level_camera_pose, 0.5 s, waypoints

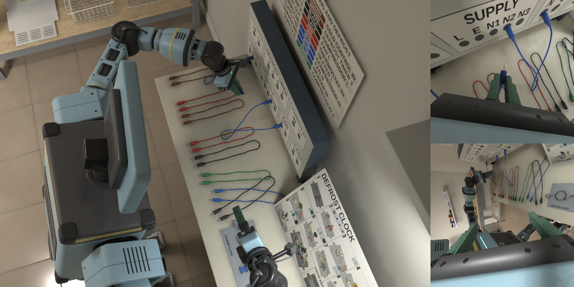R 57 1235 325, -23 55 81, 38 81 -45, 110. L 57 1486 914, 45 88 -17, -35 -1 -94, 12. Base. Camera 1623, -2 91 42, 100 2 0
R514809331477555581538581455110 L514871478545588483465499406012 B500500500

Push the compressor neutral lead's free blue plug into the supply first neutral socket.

L528871474548587511524499403000
